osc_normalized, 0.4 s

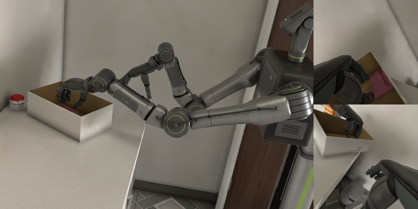R 703 -90 92, 0 0 -100, 100 0 0, 114, tips 18 -13 147, 25 124 148, 5 125 149, -15 125 145, -33 123 122. L 954 88 79, 30 -16 -94, -82 45 -34, 34, tips 18 -30 148, 25 -82 149, 5 -82 149, -15 -82 145, -33 -85 130. Camera 545 1534 783, 3 -91 -41, -99 -9 14

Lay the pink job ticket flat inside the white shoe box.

[0.000, 0.000, 0.000, 0.000, 0.000, 0.000, -1.00, 0.000, 0.000, 0.000, 0.000, 0.000, 0.000, 0.000, 0.000, 0.000, 0.000, 0.000, 0.000, 0.000, 0.000, 0.000, -0.030, 0.036, 0.486, 0.000, 0.000, 0.000, 0.21, -0.001, 0.021, 0.000, 0.000, -0.022, 0.000, 0.000, -0.020, 0.000, 0.000, -0.022, 0.000, -0.001, -0.022, 0.000]
